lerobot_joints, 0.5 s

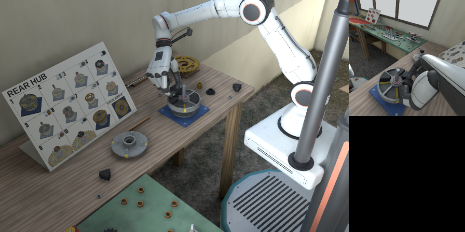R joints -21 36 81 2 112 -133, 466 303 78, -39 -12 -91, -44 90 7, 12, tips 25 43 154, 25 89 157, 9 64 89, -14 61 79, -31 59 72. Torso joints 394. Base. Camera -482 1052 957, 61 -47 -64, -62 -78 -1
{"j1.pos": -21.0, "j2.pos": 35.5, "j3.pos": 81.2, "j4.pos": 2.0, "j5.pos": 111.7, "j6.pos": -133.1, "grip.pos": 8, "thumb_x.pos": 25.2, "thumb_y.pos": 43.4, "thumb_z.pos": 153.6, "index_x.pos": 25.2, "index_y.pos": 88.6, "index_z.pos": 156.8, "middle_x.pos": 8.8, "middle_y.pos": 63.8, "middle_z.pos": 88.5, "ring_x.pos": -13.9, "ring_y.pos": 61.2, "ring_z.pos": 79.5, "little_x.pos": -31.4, "little_y.pos": 59.3, "little_z.pos": 72.3, "t1.pos": 394.0, "forward.pos": 0.0, "left.pos": 0.0, "turn_left.pos": 0.0}

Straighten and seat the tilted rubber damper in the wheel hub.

{"j1.pos": -23.3, "j2.pos": 24.9, "j3.pos": 90.5, "j4.pos": 6.4, "j5.pos": 96.2, "j6.pos": -131.6, "grip.pos": 3, "thumb_x.pos": 24.4, "thumb_y.pos": 50.0, "thumb_z.pos": 154.4, "index_x.pos": 24.9, "index_y.pos": 88.4, "index_z.pos": 156.6, "middle_x.pos": 8.8, "middle_y.pos": 61.8, "middle_z.pos": 105.5, "ring_x.pos": -13.9, "ring_y.pos": 57.2, "ring_z.pos": 93.5, "little_x.pos": -30.4, "little_y.pos": 55.3, "little_z.pos": 84.3, "t1.pos": 394.0, "forward.pos": 0.1, "left.pos": 0.2, "turn_left.pos": 0.0}
